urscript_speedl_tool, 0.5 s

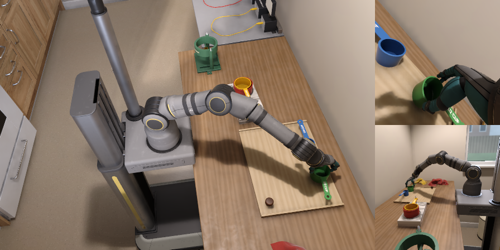R 392 1072 595, 0 100 0, 99 0 15, 65, tips 13 4 105, 17 86 105, 4 77 105. Base. Camera 1131, -8 78 62, 99 10 0

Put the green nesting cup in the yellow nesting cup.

speedl(in_tool([0.000, 0.000, 0.000, 0.00, 0.00, 0.00]), a=5)
rq_move(117)
set_thumb([0.001, 0.031, -0.005])
set_index([0.000, -0.021, 0.002])
set_middle([0.002, -0.020, -0.003])
set_base([0.000, 0.000, 0.000])
